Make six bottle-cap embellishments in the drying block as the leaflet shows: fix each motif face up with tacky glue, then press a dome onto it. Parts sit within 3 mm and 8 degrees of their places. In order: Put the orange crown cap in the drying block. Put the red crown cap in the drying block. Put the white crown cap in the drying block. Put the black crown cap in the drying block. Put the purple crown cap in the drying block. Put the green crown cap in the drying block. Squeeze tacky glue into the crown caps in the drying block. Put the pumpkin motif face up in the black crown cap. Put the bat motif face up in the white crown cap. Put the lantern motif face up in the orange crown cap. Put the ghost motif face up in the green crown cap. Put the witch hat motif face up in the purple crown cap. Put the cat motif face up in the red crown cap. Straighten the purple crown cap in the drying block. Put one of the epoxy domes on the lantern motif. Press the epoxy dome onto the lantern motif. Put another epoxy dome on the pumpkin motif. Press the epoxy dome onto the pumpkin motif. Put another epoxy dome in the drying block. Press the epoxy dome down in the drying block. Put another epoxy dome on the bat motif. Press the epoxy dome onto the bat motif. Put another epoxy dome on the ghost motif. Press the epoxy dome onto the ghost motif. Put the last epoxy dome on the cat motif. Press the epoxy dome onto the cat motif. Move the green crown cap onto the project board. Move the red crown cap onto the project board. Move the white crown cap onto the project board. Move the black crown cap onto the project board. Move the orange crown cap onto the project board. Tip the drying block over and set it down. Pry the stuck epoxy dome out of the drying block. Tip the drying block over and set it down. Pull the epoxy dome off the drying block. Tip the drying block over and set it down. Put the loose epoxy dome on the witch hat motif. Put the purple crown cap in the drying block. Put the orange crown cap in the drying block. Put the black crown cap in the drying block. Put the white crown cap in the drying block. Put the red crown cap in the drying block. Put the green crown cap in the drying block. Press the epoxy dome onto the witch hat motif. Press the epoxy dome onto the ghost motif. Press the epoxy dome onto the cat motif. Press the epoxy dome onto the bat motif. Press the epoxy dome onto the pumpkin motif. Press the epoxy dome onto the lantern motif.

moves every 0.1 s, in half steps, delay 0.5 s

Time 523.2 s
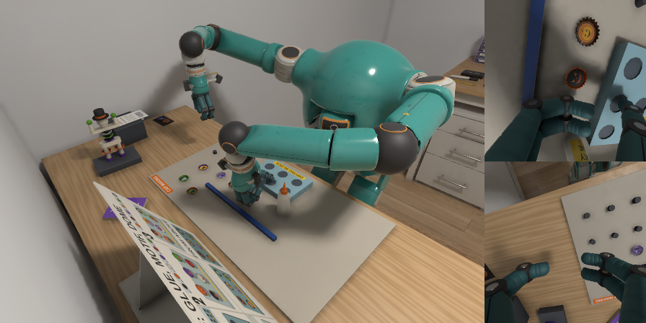C537 R459611468500600499546499411041t500470629i512529631m488529631e466565541 L501637389514597517560477576049t500587639i512521607m488521607e564577357

L502500504
L502502504
hold
hold
L501508501
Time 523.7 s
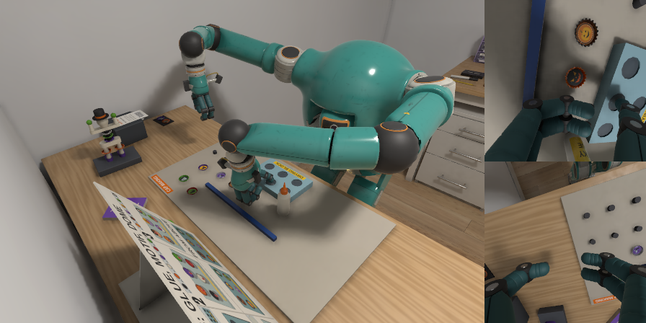C537 R459611467500600499546499411041t500470629i512529631m488529631e466565541 L501636389514598517560478577045t500583642i512521607m488521607e564576357

L500512500
L500512500
hold
hold
hold
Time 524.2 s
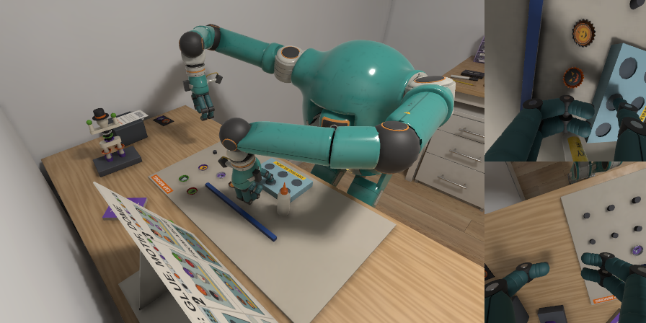C537 R459611467500600499546499411041t500470629i512529631m488529631e466565541 L501636389514598517561478577043t500581642i512521607m488521607e564576357

L500512500
L499514499
hold
L501512501
